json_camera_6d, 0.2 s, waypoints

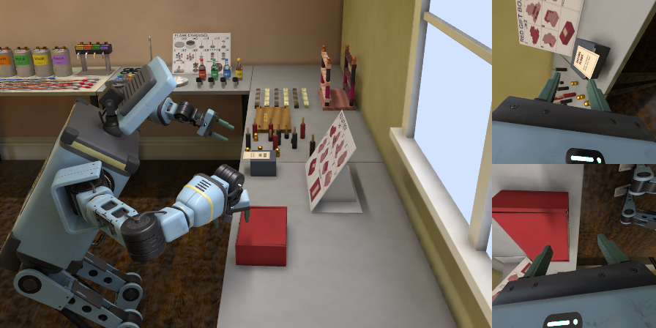R -45 179 1674, 2 64 77, -98 16 -11, 86. L -77 -131 2285, 89 42 16, -45 81 39, 51. Base. Camera 1010, -2 -91 -42
{"right": {"position": [-0.045, 0.179, 1.674], "rotation": [0.191, 0.749, -0.635, -0.981, 0.159, -0.107], "gripper": 0.086}, "left": {"position": [-0.077, -0.131, 2.285], "rotation": [-0.036, 0.417, -0.908, -0.449, 0.805, 0.387], "gripper": 0.051}, "base": [0.000, 0.000, 0.000]}

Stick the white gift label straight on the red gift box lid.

{"right": {"position": [-0.041, 0.179, 1.673], "rotation": [0.166, 0.748, -0.643, -0.986, 0.145, -0.085], "gripper": 0.086}, "left": {"position": [-0.076, -0.131, 2.285], "rotation": [-0.035, 0.417, -0.908, -0.452, 0.804, 0.386], "gripper": 0.051}, "base": [0.000, 0.000, 0.000]}
